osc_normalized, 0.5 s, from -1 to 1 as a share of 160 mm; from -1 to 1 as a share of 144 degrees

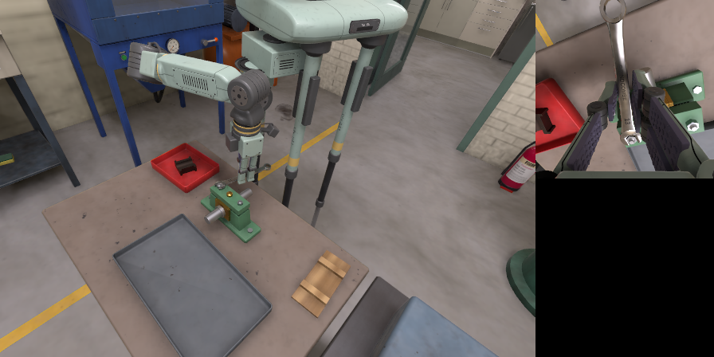R 423 314 104, 0 -4 -100, 6 100 -4, 16. Base. Camera 688 808 620, -42 -60 -69, -86 50 8

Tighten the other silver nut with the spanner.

[-0.028, -0.106, 0.000, -0.001, -0.001, 0.066, 1.00, 0.000, 0.002, 0.000]
